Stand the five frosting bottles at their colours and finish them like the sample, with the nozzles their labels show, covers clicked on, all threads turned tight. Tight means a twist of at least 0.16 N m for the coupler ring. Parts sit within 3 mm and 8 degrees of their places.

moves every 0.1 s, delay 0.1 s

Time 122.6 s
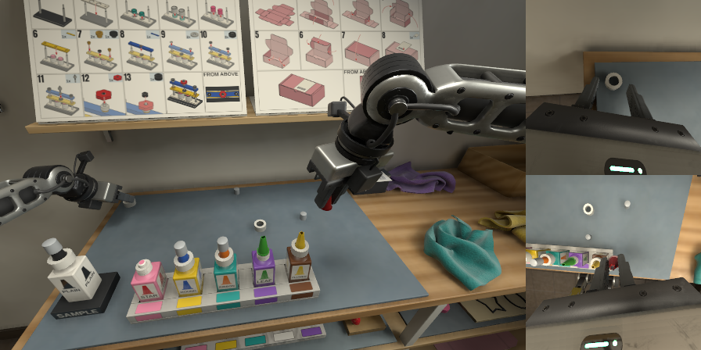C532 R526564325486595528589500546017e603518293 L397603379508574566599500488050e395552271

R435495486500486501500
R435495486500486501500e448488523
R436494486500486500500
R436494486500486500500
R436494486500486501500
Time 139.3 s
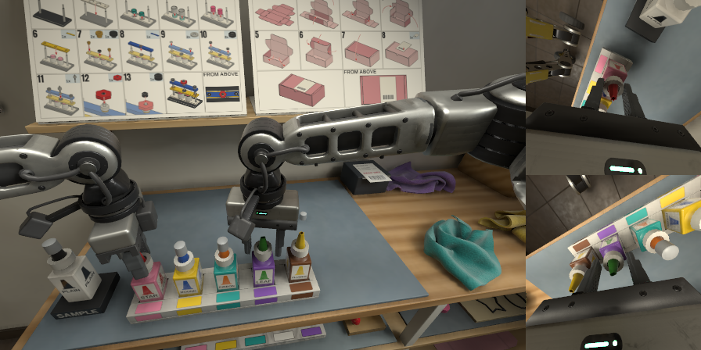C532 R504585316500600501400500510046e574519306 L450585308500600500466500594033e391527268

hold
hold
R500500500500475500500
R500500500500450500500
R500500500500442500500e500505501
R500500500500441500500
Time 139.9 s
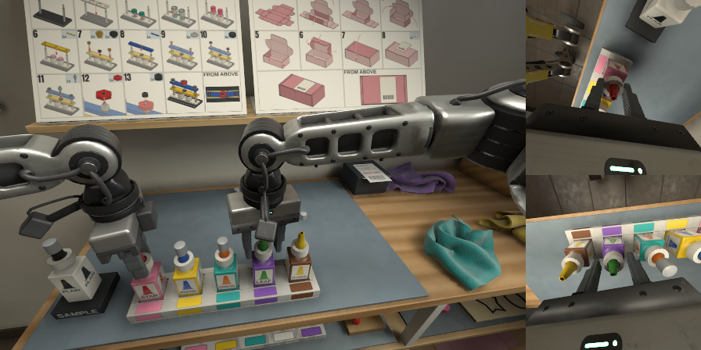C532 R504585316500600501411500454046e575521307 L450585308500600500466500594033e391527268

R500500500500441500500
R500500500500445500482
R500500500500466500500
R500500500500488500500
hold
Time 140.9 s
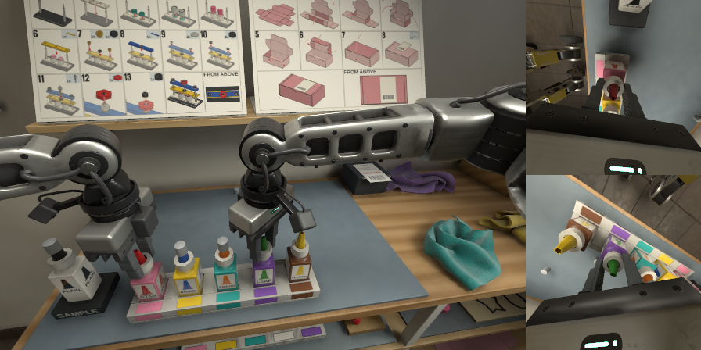C532 R504585316500600501421500439033e575521307 L450585308500600500523500597033e391528268

R501500500500559500500 L500500500500559500500
R501500500500559500500 L500500500500559500500
R500501500500559500500e497493499 L500500500500559500500
R500501500500559500500 L500500501500559500500
R500500500500559500500 L501500501500560500500
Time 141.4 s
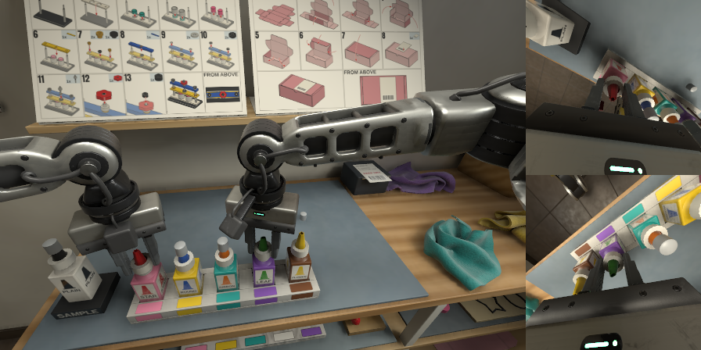C532 R504586316501600501410500544033e574518306 L450586308500600500597500524033e391530268

R500500501500560500500e498491498 L501500501500560499500e500500500
R500501500500560500500 L501500500500559499500
R500501500501559500500 L501500500501559499500
R500500500501559500500 L501500500500559499500
R500500501500559501500e498490497 L500500500500559499500
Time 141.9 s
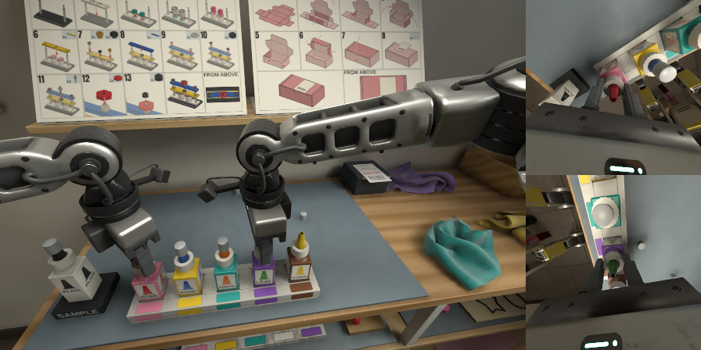C532 R504586316501600500499500600033e573515306 L450586308500600500565500424033e391531268

R500500501500559500500 L500500500500560500500
R500500500501559500500 L501501500500560500500e501500501
R500501500501559500500 L501500500499559500500
R500500501500559500500 L500500500500559500500
R500500501500559500500 L500501500500559499500
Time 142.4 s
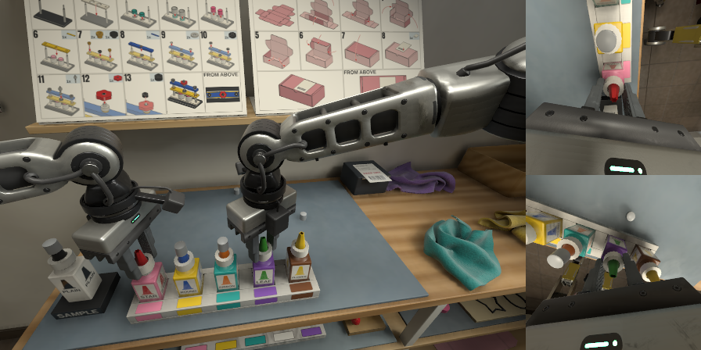C532 R504586316500600499583501555033e572510304 L450586308499600500471500404033e391531268

R500501500501560500500e495486495 L500501500500559499500e500500499
R500501500501560499500 L500501500500559500500
R500500501500559499500 L501500500500559500500
R500500501500559500500 L501500500500560500500
R500501500500559500500e492485493 L500501500500560500500
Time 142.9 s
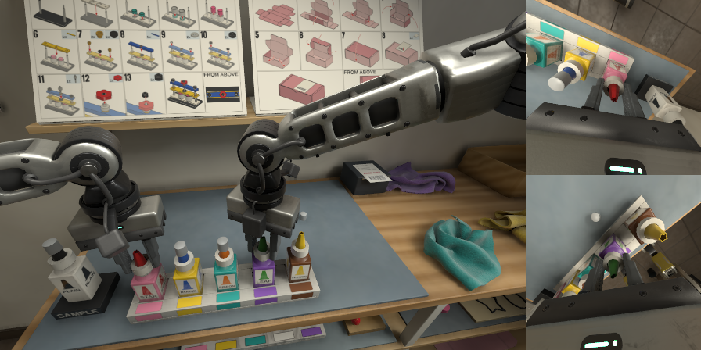C532 R504586316500600500580500441033e569503301 L450586308499600500400499494033e391532268

R500501500500559500500 L500501500500559500500
R500501500500555500500 L500500501500555499500e499500499
R500500500500534500500 L500500501500535499500
R500500500500508500513 L501500500500509500513
R500500500500478500500 L501500500500477500500
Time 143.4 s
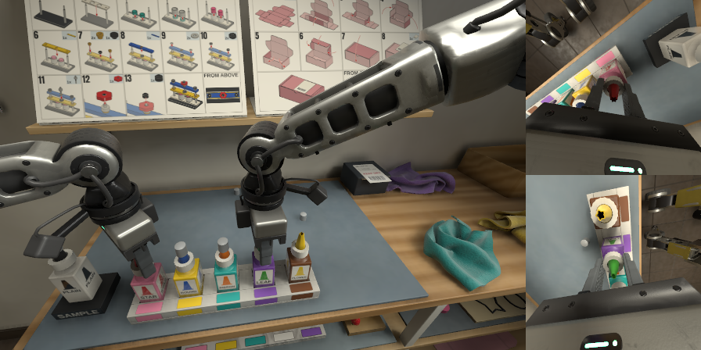C532 R504586316500600500521500402035e565497299 L450586308500600500422500563033e391533268

R500500500500454500500 L500500500500453500500
R500500500500443500500 L499500500500443500500e498497498
R500500500500441500500 L500500500500441500500
R500500500500441500500 L500500500500441500500
R500501501500441500500 L500500500500441500500
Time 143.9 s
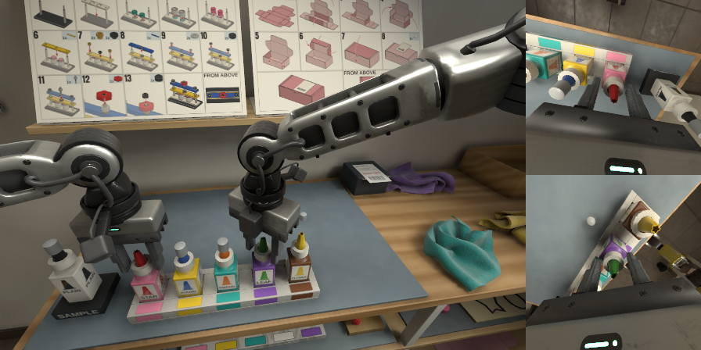C532 R504586316500600500593500464046e569505302 L450586308500600500405500469046e391533268

R500501500500441500500 L500500500500441500500e499498499
R501500500500441500500 L500500500500441500500
R500500500500441500500 L500500500500440500500
R500500500500441500500e503508502 L500500500500440500500
R500500500500441500500 L500500500500441500500e501496500
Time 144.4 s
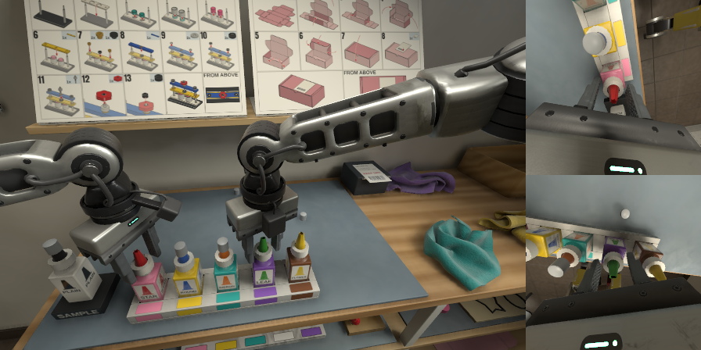C532 R504586316500600499574500567046e572511304 L450586308500600499486499401046e391532268

R500499500500441500500 L500500500501441500500
R500500500500441500500 L500500500501441500500
R500500500500441500500e502508503 L500500500500441500500
R500500500500441500500 L500500500500441500500
R500500500500441500500 L500500500500441500500
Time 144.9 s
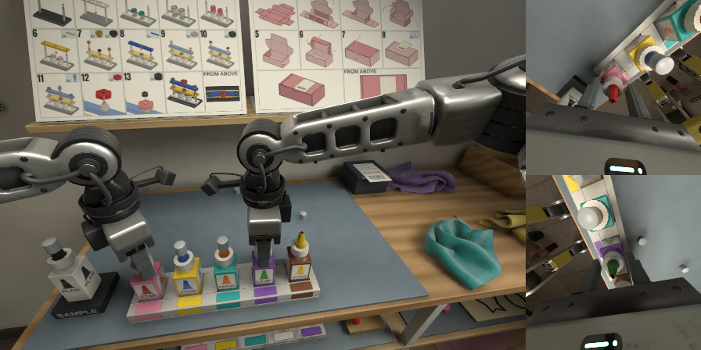C532 R504586316501600500484500599046e573515305 L450586308500600500576500435046e390531268

R500501500500441500500e502506501 L500500500500441500500
R500500500500441500500 L500500500500441500500e502496501
R500500500500440500500 L500500500500441500500
R500500500500440500500 L500500500500441500500
R500500500500441500500 L500500500500441500500
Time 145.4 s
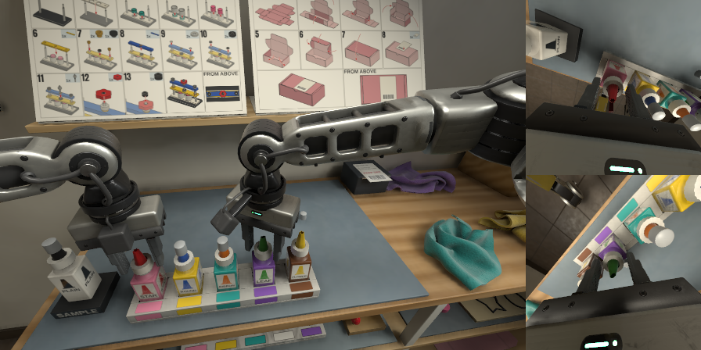C532 R504586316500600501402500518046e574519306 L450586308500600500588500548046e390529268

R500500500500441500500e501504501 L500500500500441500500e500496500
R500500500500441499500 L500500500500441500500
R500500500500441499500 L500500500500441500500
R500501500500441500500 L500500500500441500500
R500500500500445500482 L500500500500445500482
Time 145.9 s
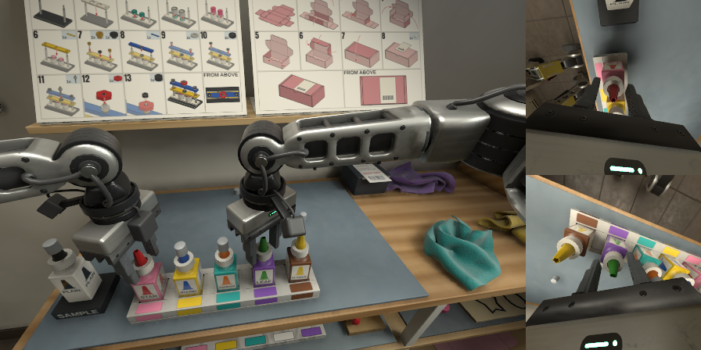C532 R504586316500600501440500420046e575523307 L450586308500600500496500600046e391529268

R500500500500466500500 L500500500500465500500e501496500
R499500500500488500500e499499500 L500500500500487500500
R500500500500498500500
hold
R500500500500500500492 L500500500500501500493
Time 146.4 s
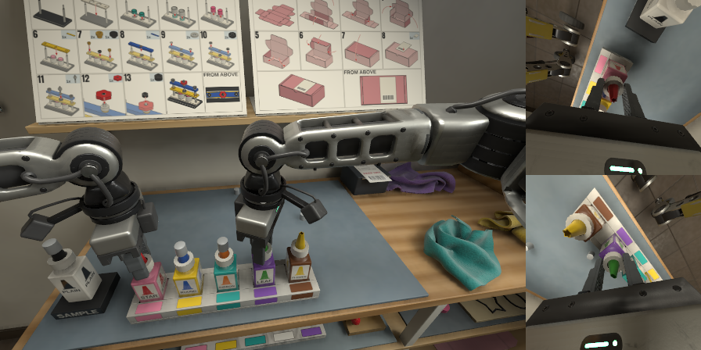C532 R504586316500600501467500406033e575524307 L450586308500600500465500594033e391527268

L500500500500500500504
L500500500500500500500
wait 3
R500500500500525500500 L500500500500525500500
R500500500500549500500 L500500500500549500500
R500500500500558500500e499493499 L500500500500558500500
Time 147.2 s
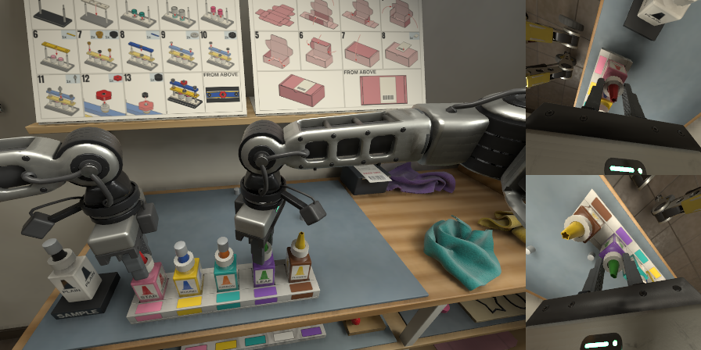C532 R504586316500600500444500417033e575523307 L450586308500600500490500600033e391528268

R500500500500559500500 L500500500500559500500
R500500500500559500500 L500500500500559500500
R500501501500559500500e498494499 L500500500500559500500
R500500501501560500500 L500500500500559500500
R500500500501560500500 L500500500500559500500e500501500
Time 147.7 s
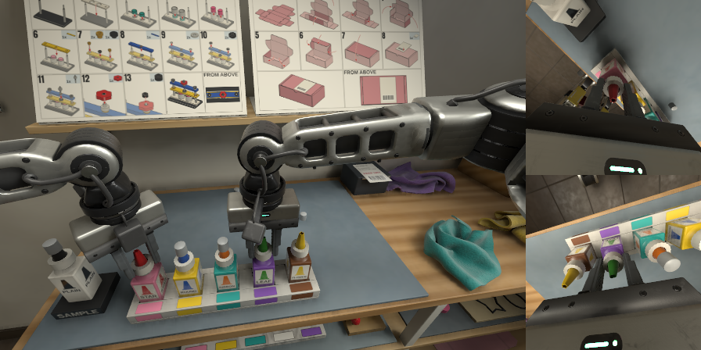C532 R504586316501600500401501512033e574520307 L450586308500600500584500554033e391530268

R500501500501559501500 L501500501500560500500
R500501500500559501500e499492498 L501500500500560500500
R500501501500559500500 L501500500500559499500
R500501501500559500500 L500500500500559499500e498500498
R500500500501559500500 L500500501500559499500
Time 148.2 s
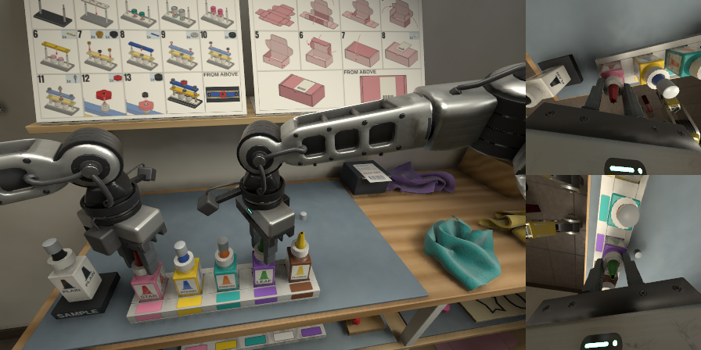C532 R504586316501600500456501590033e573516306 L450586308499600500591500459033e391531268

R500500500501559500500 L501500501500559500500
R500500501501559500500e498491497 L501501500500559500500
R500500501500560500500 L501500500500560499500
R500500501501560500500 L501500500500560499500e499501499
R500500500501559500500 L500501500500559500500
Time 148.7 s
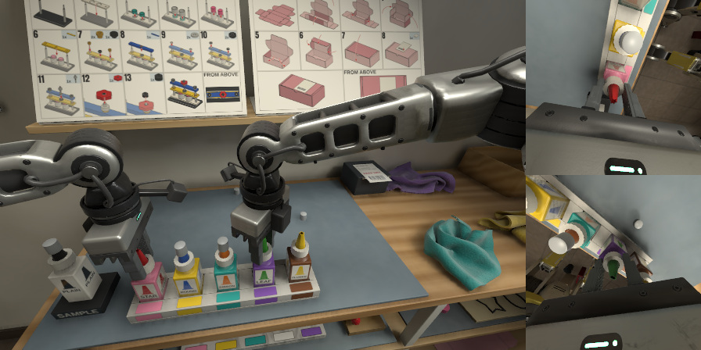C532 R504587316500600499561501579033e572512305 L450586308500600500504500400033e391532268

R500500500501559500500e497488496 L500501500500559500500
R500500500500559500500 L500501500500559500500
R500500500500559500500 L500501500500559500500e499499499
R500500500500559500500e494485494 L500501500500559500500
R500500500500559500500 L500501500500559500500
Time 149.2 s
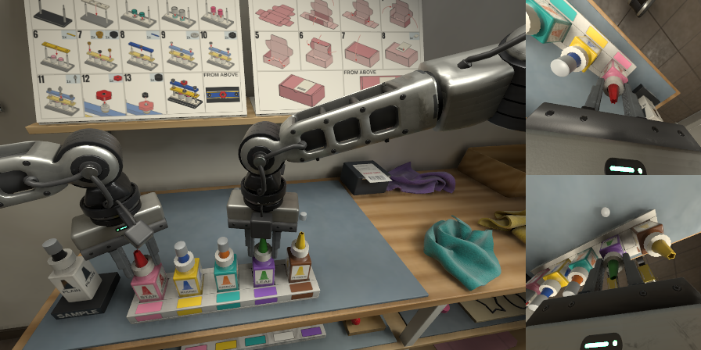C532 R504587316499600500595501470033e569505302 L450586308500600500408500462033e390532268

R500500500500559500500 L500501500500560500500
R500500500500559500500 L501501500500560500500
R500500501500555500500 L501501501500555500500
R500500501500535500500 L501500501500534499500
R500500501500509500513 L500500500500509499513
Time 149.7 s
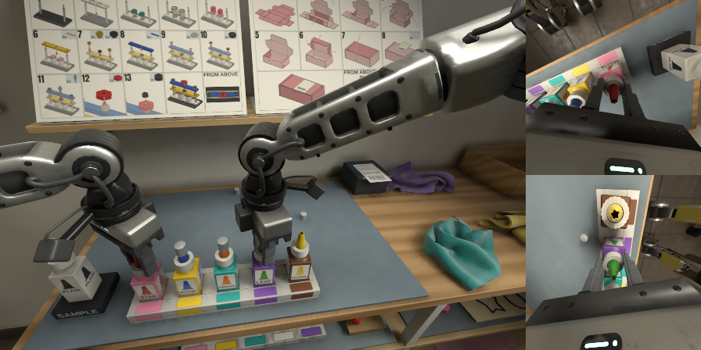C532 R504587316499600500529501404033e566499300 L450587308499600500417499555033e391533269

R500500500500480500500 L500500500501480499500e499496498
R500500500500457500500 L500500500500457500500
R500501500500447500500 L500500500500447500500
R500501500500446500500 L500500500500446500500
R500500500500446500500 L500500500500446500500
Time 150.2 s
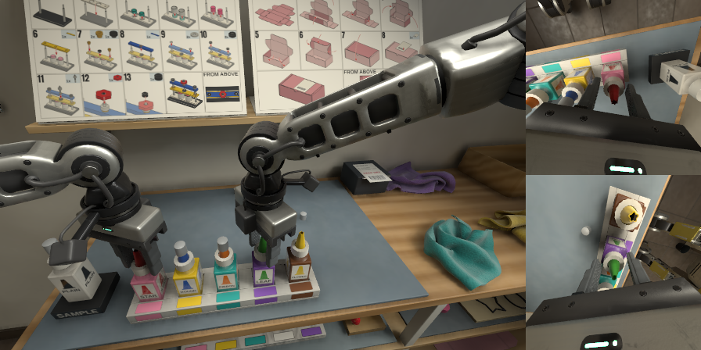C532 R504587316499600500573500432046e569504302 L450587308500600500400500506046e390533268

R500500500500446500500e504509504 L500500500500446500500
R500500500500446500500 L500500500500446500500
R500500499500445500500 L500500500500445500500e499497499
R501500500500445500500 L500500500500445500500
R500500500500446500500 L500500500500446500500
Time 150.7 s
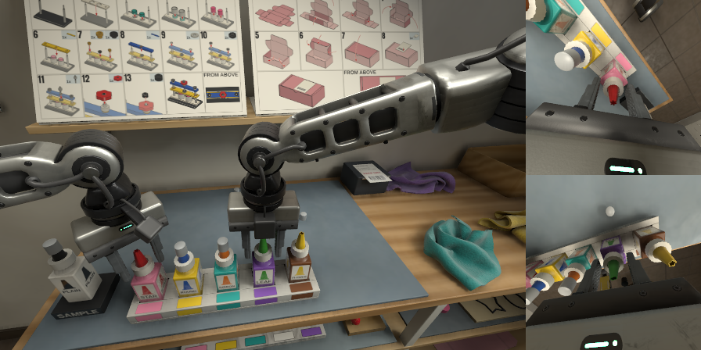C532 R504587316500600499596500526046e571510304 L450587308500600500442500418046e391532268

R500500500500446500500 L500500500500446500500
R500500500500446500500 L500500500500446500500e499497499
R500500500500446500500 L500500500500446500500
R500500500500446500500 L500500500500446500500
R500501500500446500500e502506501 L500500500500445500500
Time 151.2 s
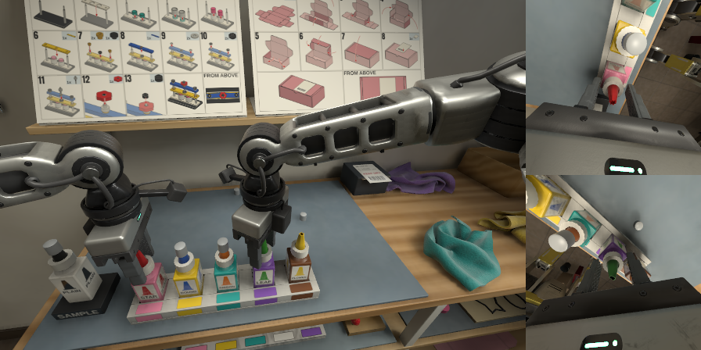C532 R504587316501600499529500596046e573515306 L450587308500600500539500408046e390532268

R500500500500446500500 L500500500500445500500e501495500
R500500500500445500500 L500500500500446500500
R500500500500449500482 L501500500500450500482
R500500500500469500500 L500500500500468501500
R500500500500489500500
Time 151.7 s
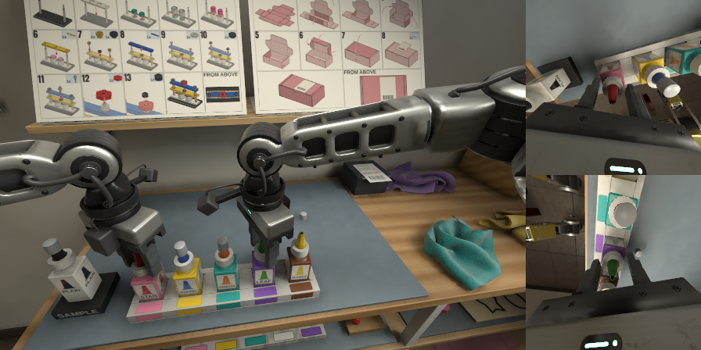C532 R504587316501600500438500579033e573518306 L450587308500600500598500479033e391530268

hold
R500500500500504500500 L500500500500504500500
R500500500500523500493 L500500500500524500493
R500500500500543500504e498492498 L500500500500546500504
R500500500500553500500 L500500500500556500500
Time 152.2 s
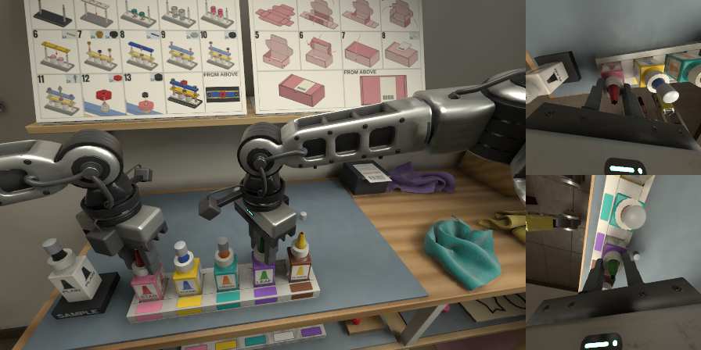C532 R504587316501600500454500589033e573517306 L450587308500600500591500459033e391531268

R500500500500555500500 L500500500500558500500
R500500500500555500500 L500500500500558500500e500499500
R500500500500554500500 L500500500500558500500
R500500500500554500500e498490497 L500500501500558499500
R500500500500555500500 L500500501500558499500
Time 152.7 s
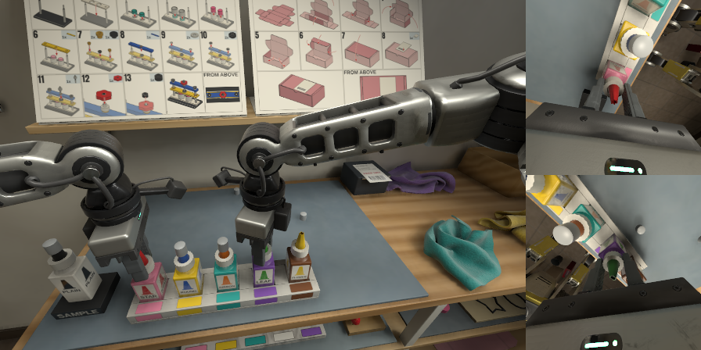C532 R504587316501600499552500586033e572513305 L450587308500600500507500400033e391532268

R500500500500555500500 L501500500500558500500
R500500500501555500500 L501500500501558500500e500500500
R500500501501555500500 L501500500501558499500
R500500501500555500500 L500500501500558499500
R500500501500555500500e495487495 L501500501500559499500
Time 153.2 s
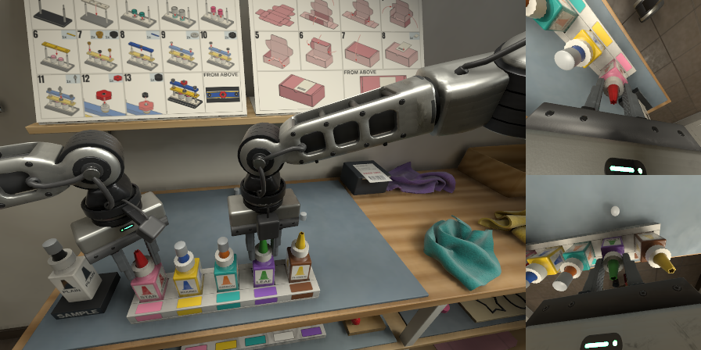C532 R504587316500600499600500501033e571508304 L450587308500600500416500446033e391533268

R500500501500554500500 L501500500500557500500
R500500499500542500500 L501500500500544500500e500497500
R500500500500528500500 L501500500500529500500
R499500500500517500500 L501500500500518500500
R500500500500511500500 L501500500500511499500
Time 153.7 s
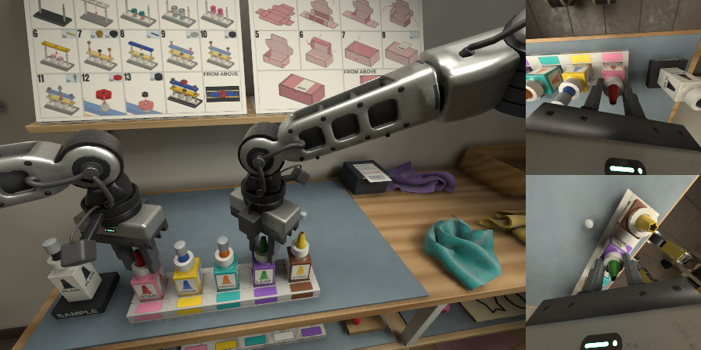C532 R504587316500600500574500433034e568503302 L450587308499600500402499521034e391532268

R500500500500506501500
L500500500500502500500
L500500500500501500500
hold
R500499500500501500513
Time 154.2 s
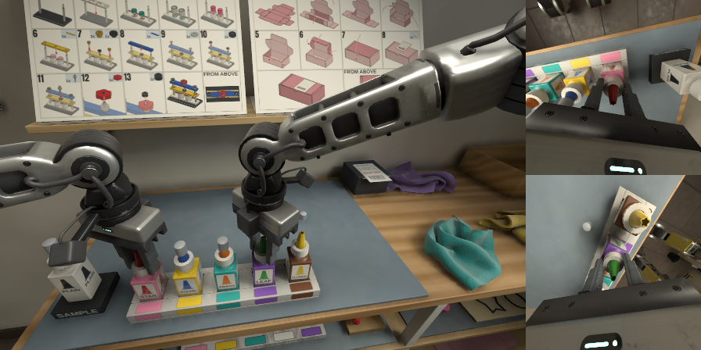C532 R504587316499600500570500429033e569503302 L450587308500600500404500527033e390532268

hold
hold
R500499500
R500496500
R500487500
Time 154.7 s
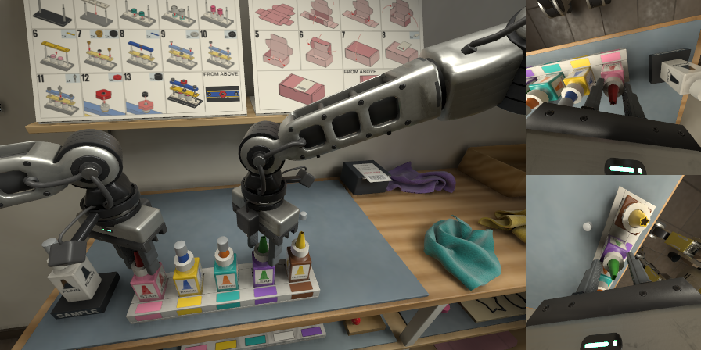C532 R504586316499600500569500428046e569503301 L450587308500600500404500527033e390532268

R502478503
R509477516502497499497
R518484531505494498500
R524501541506491497500
R527518545507489496495
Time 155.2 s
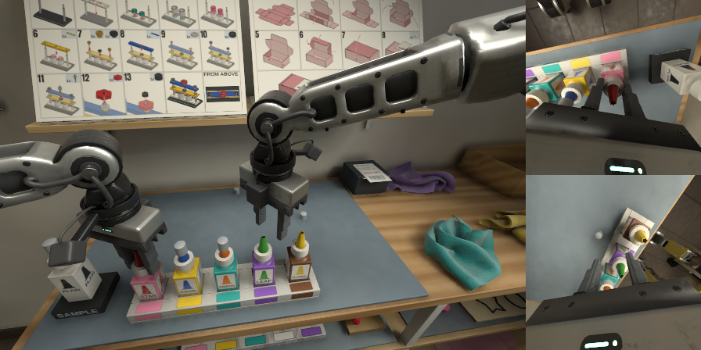C532 R510578327501600505575502434043e574501300 L450587309500600500404500527033e390532268

R528526546508487495500
R528526547509487494497
R527526547509487494500
R526526545509488494500e504523508
R525525542507490495500e504524508
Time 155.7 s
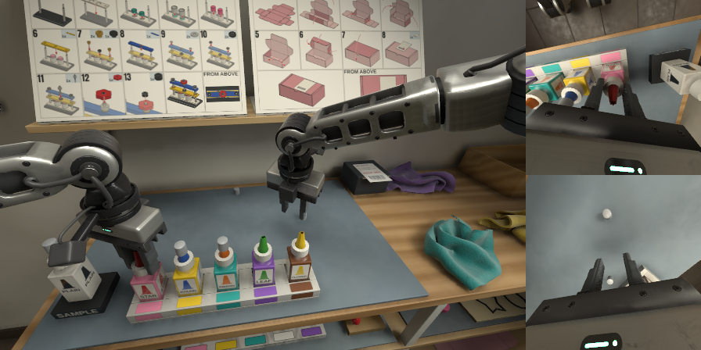C532 R525592352509597521589502454035e576512304 L450587308500600500404500527033e390532268

R522523537506491496500
R516520527504494497500
R509517516503497498497e499516504
R503510507502499499497e501511502
hold
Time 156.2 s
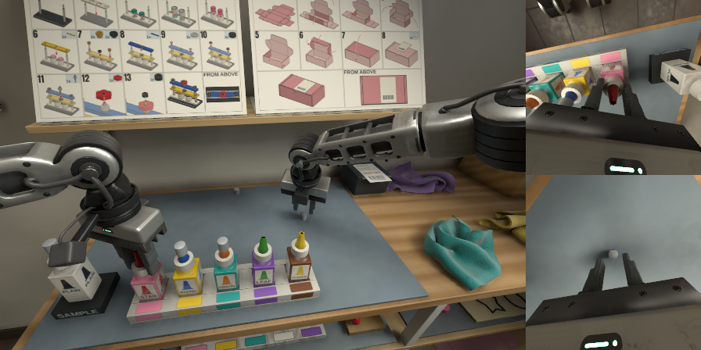C532 R533602365512595528593500463032e577521306 L450587308500600500404500527033e390532268

hold
R499500500
hold
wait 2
R501511502 L501499500500501500513
R502521504 L501498500
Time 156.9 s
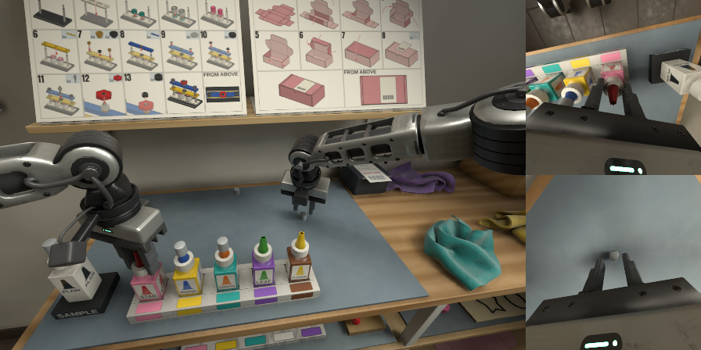C532 R533604365511595529593500462032e576522307 L450587308500600500404500528046e390532268

R503520504 L500498500
R502512503 L500496500500500500500
R500505502 L501486503501497500500
R500503501500500500478 L503478510502491499500
L510486528505477496497
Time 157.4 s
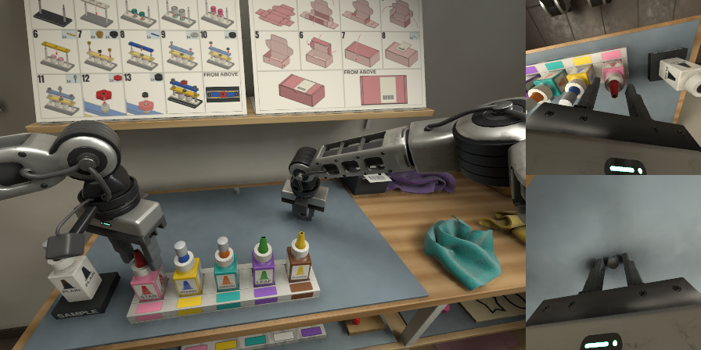C532 R533610367511595529593500462018e575526308 L451581310501600502402500522046e391530269

R501500500 L516500545509462493500
L518510551510454491500
R500500500 L516514548510452488500
R499499500 L515515545510452485500
R499496499 L514514543509452483496
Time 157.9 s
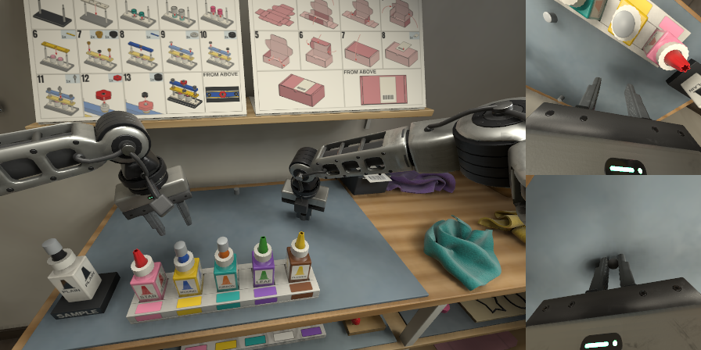C532 R534610367511595529593500462018e575526307 L459584333509598520413517453043e397533276

R499488494500499500500 L514513541508453481500
R497479487500497500500 L514513540507454479500
R494471476500493500500 L514513539506455476500e510515507
R491466465499490500500 L514512539505456474497e512518507
R490463459499488500500 L514512540504458472500e514522507
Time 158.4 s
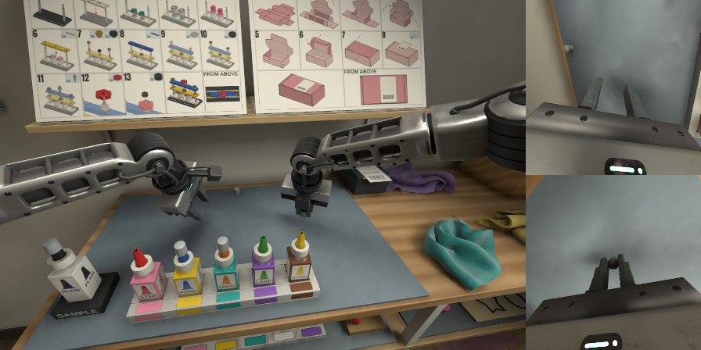C532 R532600359509595530595500470018e579520305 L466591355518589543490545411036e404541281

R490463457499486500500 L514513541504459470500
R490464457499484500500e517476483 L514513543503460468500
R490462457499484500500e515475482 L515513544502462466497
R489462456499485500500 L516514546501465466500
R490464456500486500500 L516515546501469468500
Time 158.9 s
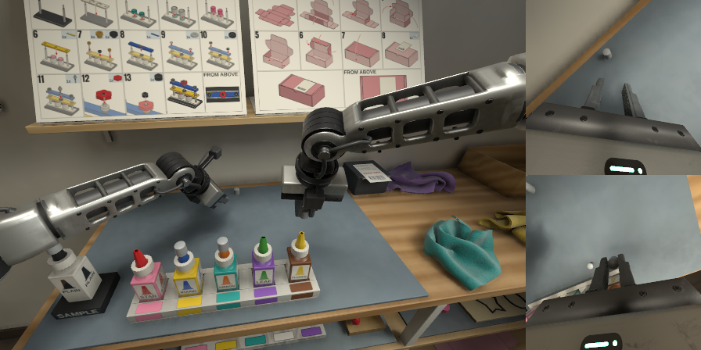C532 R526579336501595531600500496018e589506296 L474598378526573563574527438033e414554285

R490471458500488500500 L514513538501478476500
R491480463499490500500 L510509527501487485500
R494497478 L505504515501494493500
R497512493499498500500 L501502505
R498513500 L499501501500500500500
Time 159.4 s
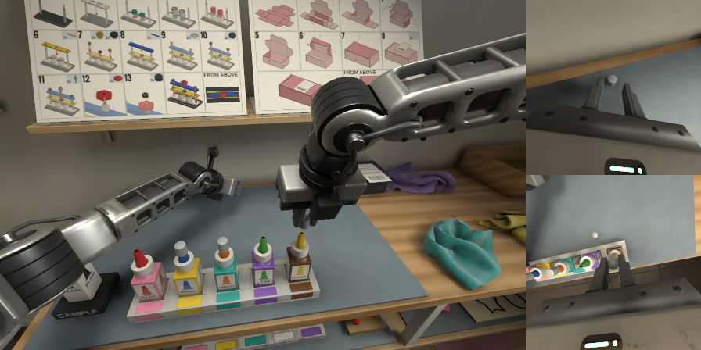C532 R522571319496595530599500513018e593500291 L480603393529564571593500462033e431561289

hold
hold
hold
R500504500 L504508507
R501509500501500500500 L506515514
